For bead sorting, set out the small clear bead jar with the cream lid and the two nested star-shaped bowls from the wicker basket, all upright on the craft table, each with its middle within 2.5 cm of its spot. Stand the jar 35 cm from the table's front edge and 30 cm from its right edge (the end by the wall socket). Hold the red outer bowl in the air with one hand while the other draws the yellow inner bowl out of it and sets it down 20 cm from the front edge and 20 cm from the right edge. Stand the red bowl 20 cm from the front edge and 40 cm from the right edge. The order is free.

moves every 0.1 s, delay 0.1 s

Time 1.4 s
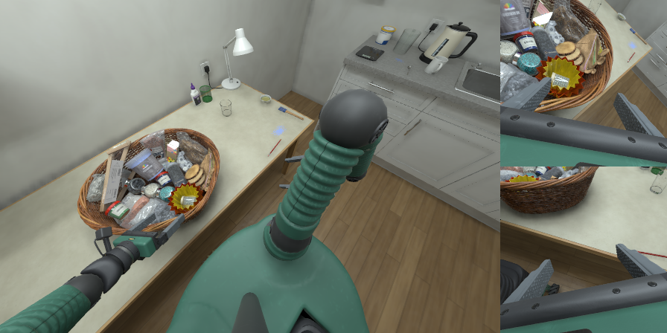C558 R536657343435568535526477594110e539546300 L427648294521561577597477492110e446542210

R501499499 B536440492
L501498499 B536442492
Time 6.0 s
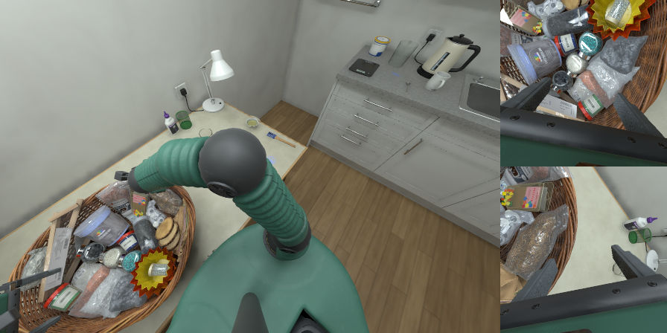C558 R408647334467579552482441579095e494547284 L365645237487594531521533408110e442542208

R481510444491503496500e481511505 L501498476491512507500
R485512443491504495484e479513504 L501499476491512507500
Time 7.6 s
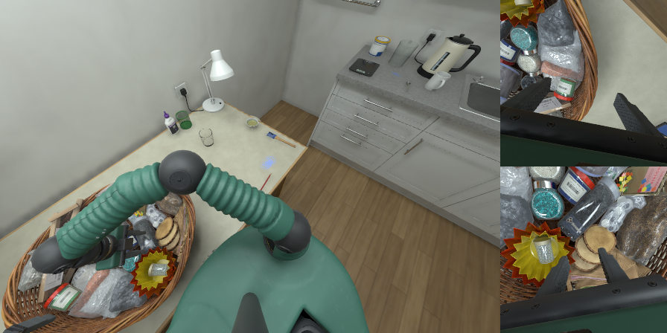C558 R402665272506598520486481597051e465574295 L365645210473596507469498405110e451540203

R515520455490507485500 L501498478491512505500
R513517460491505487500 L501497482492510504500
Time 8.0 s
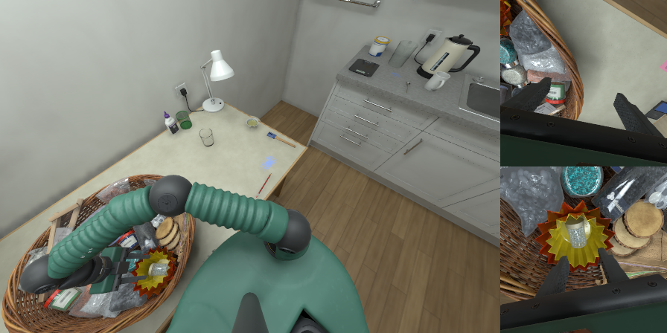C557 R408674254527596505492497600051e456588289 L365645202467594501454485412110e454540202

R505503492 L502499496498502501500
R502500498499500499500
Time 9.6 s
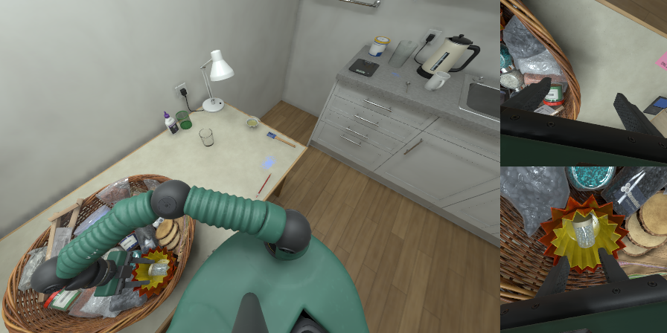C557 R409680252531595502496500600051e454595289 L365645201466594500452482414110e455540201

R501533505500502501500
R503529502500501501500
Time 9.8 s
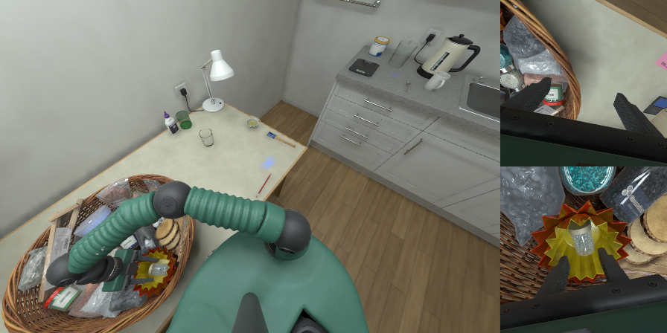C558 R409687254531595500498500600051e453598290 L365645200466594499452482414110e456540201

R503524500
R503521500
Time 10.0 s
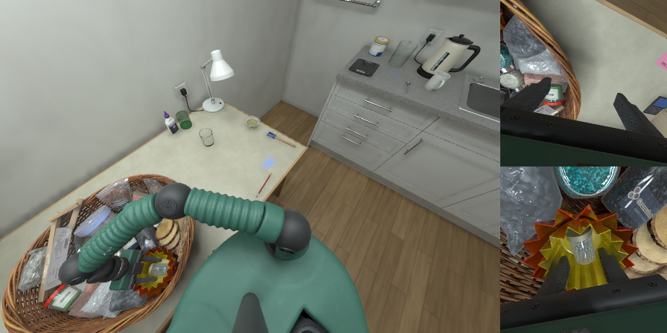C558 R409694254531595500498500600051e452601290 L365645200466594500452482414110e456540201

R502518500
R502515500
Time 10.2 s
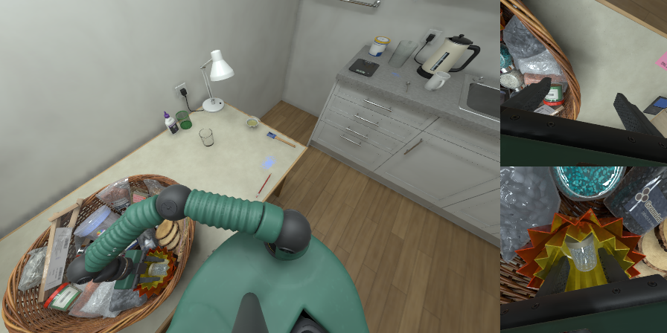C558 R409698254531595500498500600051e452604290 L365645200466594500452482414110e456540201

R502512500
R502510500
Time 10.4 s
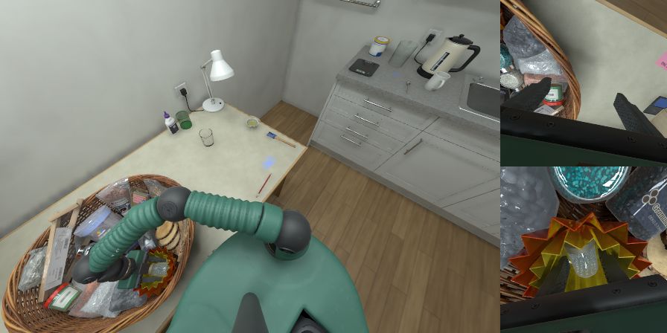C558 R409701254531595500498500600051e451606290 L365645200466594500452482414110e456540201

R502505500
hold
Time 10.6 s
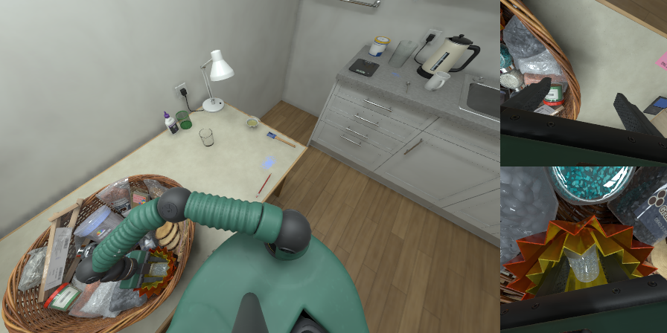C558 R410704254531595500498500600051e451607290 L365645200466594500452482414110e456540201

hold
hold
R501499501500500500495
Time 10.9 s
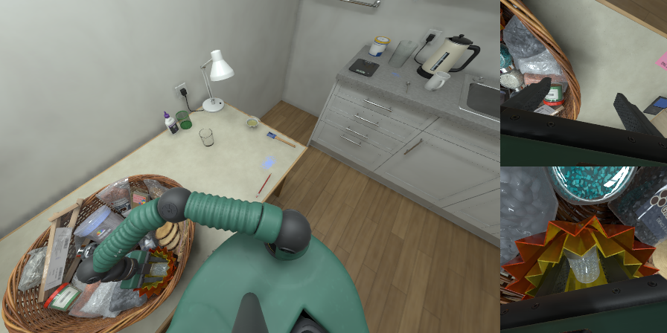C558 R410704254531595500498500600051e451608290 L365645200466594500452482414110e456540201

hold
R502499500500500500495
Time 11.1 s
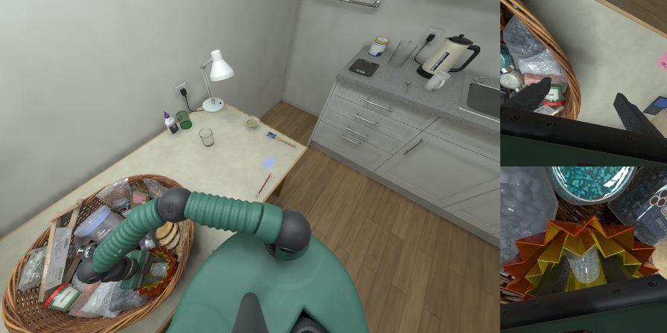C558 R410704254531595500498500600046e451608290 L365645200466594500452482414110e456540201

hold
R501498500500500500495
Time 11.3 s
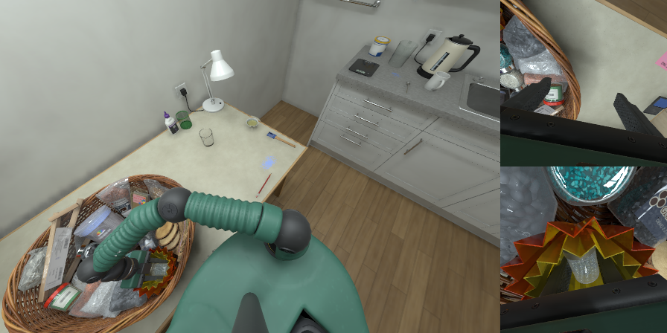C558 R410704254531595500498500600042e451608290 L365645200466594500452482414110e456540201

R501498500
R501493500
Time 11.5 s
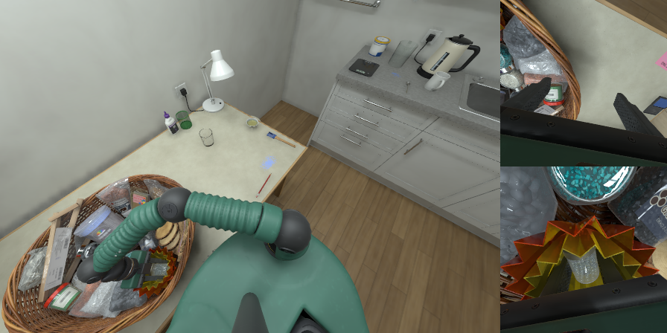C558 R410704254531595500498500600042e451608290 L365645200466594500452482414110e456540201

R500483500
R499472500
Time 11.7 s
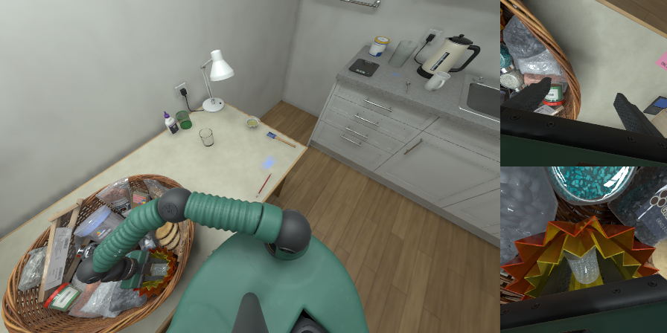C558 R410703254531595500498500600041e451607290 L365645200466594500452482414110e456540201

R499463500
R500457501
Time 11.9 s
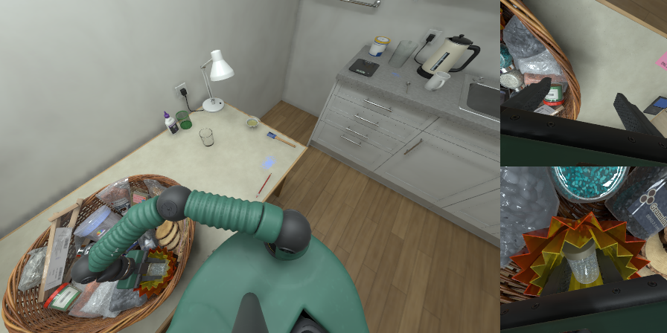C558 R409698254531595500498500600041e452604291 L365645200466594500452482414110e456540201

R502453504501501501500
R505450508502502502500
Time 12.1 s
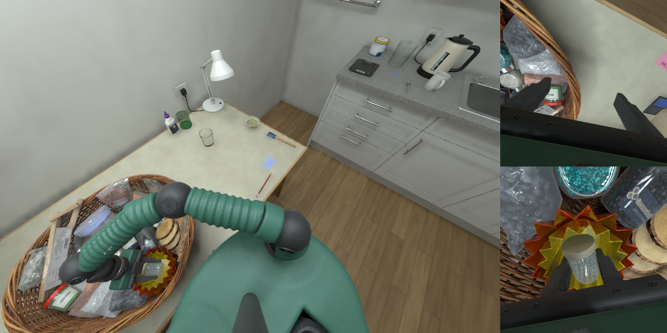C558 R409690254530595500498500600041e453600291 L365645200466594500452482414110e456540201

R509447513503502502500
R512446518504503503500
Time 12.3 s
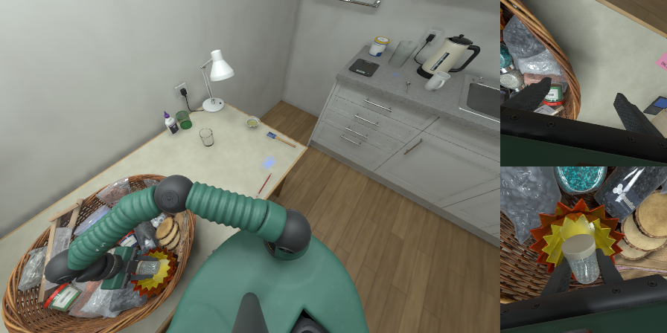C558 R409680256529596501500499600041e455593293 L365645200466594500452482414110e456540201

R514448522505503504500
R516453529506504506500
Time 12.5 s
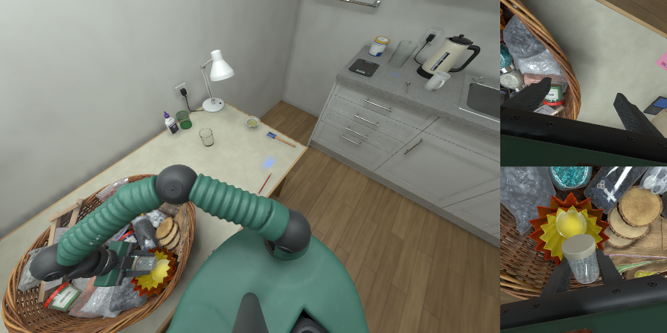C558 R411669259526596503502496600041e459585296 L365645200466594500452482414110e456540201

R518460537506505507500
R519470545507505509500 L502498502500502500500
